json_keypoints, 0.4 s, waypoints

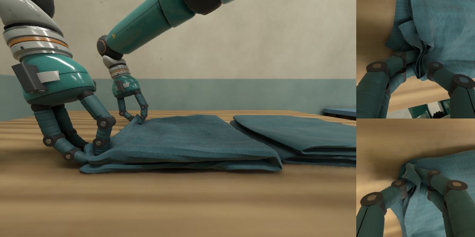R 606 -60 25, -10 -27 -96, -34 -89 29, 0, tips 0 -10 146, 12 7 148, -12 7 148. L 402 30 21, -10 -26 -96, -35 -90 27, 1, tips 0 14 146, 12 -4 147, -12 -3 146. Base. Head -22 12. Camera 174 -35 117, 91 -37 -21, -37 -93 0
{"right": {"points": [618.2, -27.0, 139.8, 609.1, -51.0, 22.1, 602.3, -68.8, 28.0], "thumb": [0.0, -10.1, 146.3], "index": [11.5, 7.0, 147.5], "middle": [-11.5, 7.0, 147.6]}, "left": {"points": [413.9, 61.1, 136.7, 398.6, 21.2, 24.1, 405.7, 39.7, 18.5], "thumb": [0.0, 14.2, 145.6], "index": [11.5, -3.9, 147.2], "middle": [-11.5, -3.2, 146.4]}, "base": [0.0, 0.0, 0.000], "head": [-0.383, 0.210]}

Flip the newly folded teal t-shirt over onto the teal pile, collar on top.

{"right": {"points": [615.8, -34.7, 154.3, 608.1, -53.1, 35.6, 601.2, -71.2, 40.5], "thumb": [0.0, 7.4, 137.9], "index": [11.5, -7.1, 141.2], "middle": [-11.5, -7.6, 140.6]}, "left": {"points": [412.1, 53.4, 152.7, 398.4, 19.1, 38.0, 405.5, 37.3, 33.5], "thumb": [0.0, -2.9, 137.9], "index": [11.5, 9.5, 140.4], "middle": [-11.5, 8.5, 140.7]}, "base": [0.0, -0.2, 0.000], "head": [-0.380, 0.210]}
